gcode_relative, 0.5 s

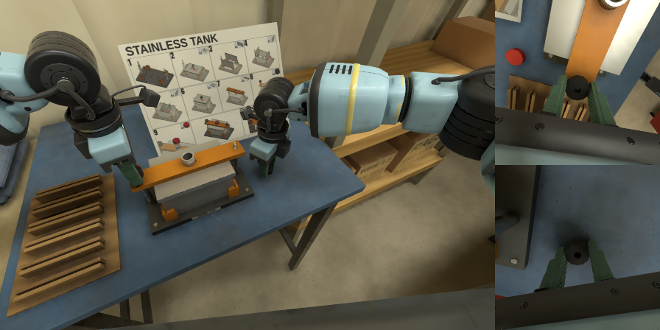R 541 -94 14, 0 0 -100, 77 -64 0, 31. L 462 195 128, 0 0 -100, -91 -42 0, 30. Base. Head -5 50. Camera 180 -7 465, 64 -6 -77, -9 -100 0

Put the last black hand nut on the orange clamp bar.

T1 G91 G1 X0.6 Y4.6 Z80.5 A0.0 B0.0 C0.0 S0.0
T2 G91 G1 X0.0 Y0.0 Z0.0 A0.0 B0.0 C0.0 S0.0
